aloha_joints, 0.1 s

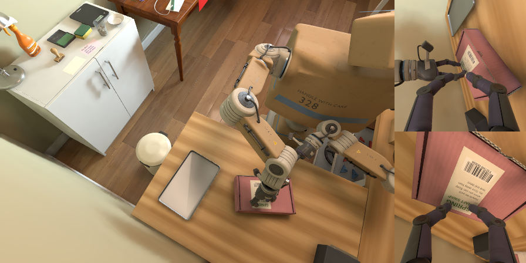R joints 107 13 -111 83 -62 9 32, 491 -112 851, 19 15 -97, -65 76 -1, 33, tips 0 -26 148, 0 24 148. L joints 76 2 -110 125 16 -93 80, 360 -78 909, 77 -46 -43, -36 25 -90, 22, tips 0 20 146, 0 -19 146. Torso joints 416. Base. Camera 674 -320 1723, -40 -15 -90, -34 94 -1
[1.327, 0.028, -1.915, 2.173, 0.285, -1.628, 1.404, 0.18, 0.000, 0.020, 0.146, 0.000, -0.019, 0.146, 1.874, 0.221, -1.941, 1.445, -1.080, 0.152, 0.554, 0.26, 0.000, -0.026, 0.148, 0.000, 0.024, 0.148, 0.416, 0.000, 0.000, 0.000]

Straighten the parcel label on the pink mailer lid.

[1.331, 0.025, -1.918, 2.175, 0.285, -1.631, 1.409, 0.18, 0.000, 0.020, 0.146, 0.000, -0.019, 0.146, 1.882, 0.281, -1.906, 1.589, -1.109, 0.094, 0.669, 0.24, 0.000, -0.024, 0.147, 0.000, 0.022, 0.147, 0.416, 0.000, 0.000, 0.000]
